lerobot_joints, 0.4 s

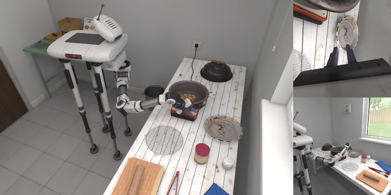R joints 75 82 -63 83 -87 71 -108, 843 -286 174, 66 29 -69, 64 26 72, 24. Torso joints 456. Base. Camera 847 -1322 1118, -23 75 -62, 96 27 -4
{"j1.pos": 74.6, "j2.pos": 82.1, "j3.pos": -63.3, "j4.pos": 82.9, "j5.pos": -87.1, "j6.pos": 71.3, "j7.pos": -107.9, "grip.pos": 22, "t1.pos": 456.4, "forward.pos": 0.0, "left.pos": 0.0, "turn_left.pos": 0.0}

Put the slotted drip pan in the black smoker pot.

{"j1.pos": 68.6, "j2.pos": 74.7, "j3.pos": -63.8, "j4.pos": 69.0, "j5.pos": -86.3, "j6.pos": 64.1, "j7.pos": -125.7, "grip.pos": 22, "t1.pos": 456.4, "forward.pos": -0.1, "left.pos": 0.0, "turn_left.pos": 0.0}
